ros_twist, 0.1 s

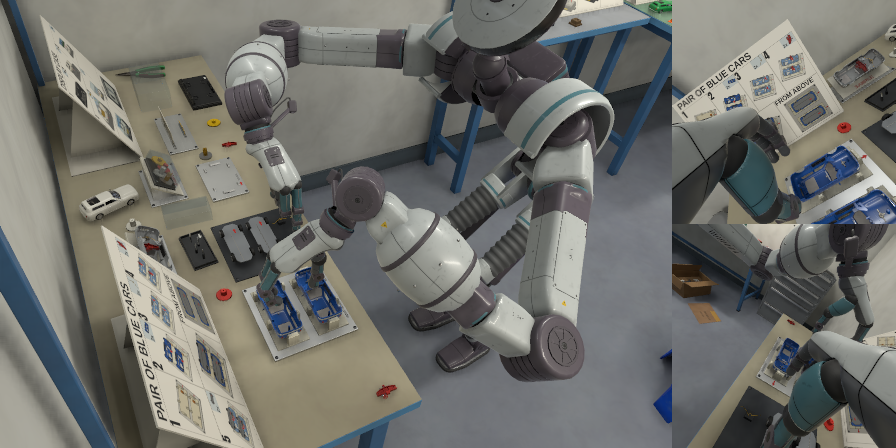R 682 13 129, -4 2 -100, -2 100 2, 73, tips 22 -8 153, 21 116 155, 9 54 93. L 757 242 143, 0 0 -100, -100 -1 0, 60, tips 21 -17 153, 34 -98 155, 10 -98 154. Base. Camera 1028 878 998, -35 -62 -70, -90 44 5

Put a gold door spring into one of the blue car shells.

right_twist: {linear: {x: 0.000, y: 0.001, z: -0.049}, angular: {x: 0.00, y: 0.00, z: 0.00}}
right_gripper: {position: 0.059}
right_thumb: {thumb_x: 0.000, thumb_y: 0.017, thumb_z: -0.002}
right_index: {index_x: 0.000, index_y: -0.034, index_z: -0.007}
right_middle: {middle_x: 0.000, middle_y: 0.000, middle_z: 0.000}
left_twist: {linear: {x: 0.000, y: 0.000, z: 0.000}, angular: {x: 0.00, y: 0.00, z: 0.00}}
left_gripper: {position: 0.061}
left_thumb: {thumb_x: 0.000, thumb_y: 0.000, thumb_z: 0.000}
left_index: {index_x: 0.000, index_y: 0.000, index_z: 0.000}
left_middle: {middle_x: 0.000, middle_y: 0.000, middle_z: 0.000}
cmd_vel: {linear: {x: 0.000, y: 0.000}, angular: {z: 0.00}}
